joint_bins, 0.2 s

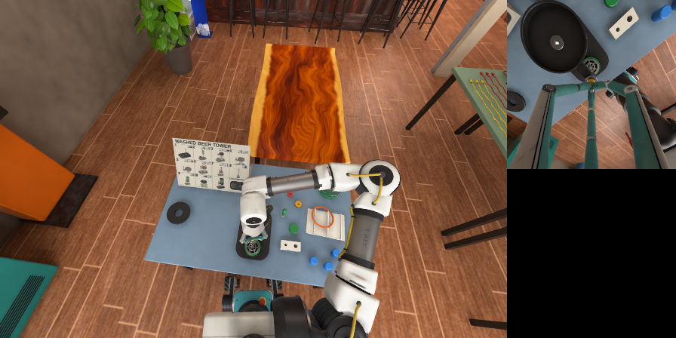R joints 114 27 -105 123 -77 75 82, 326 -3 231, -3 2 -100, -98 -18 3, 3, tips 0 -8 199, 7 4 199, -6 4 199. Torso joints 303. Base. Camera 110 -6 1114, 53 -1 -85, -2 -100 0

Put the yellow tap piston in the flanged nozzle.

127 128 127 128 126 127 129 6 128 128 128 128 128 128 128 128 128 128 128 128 128
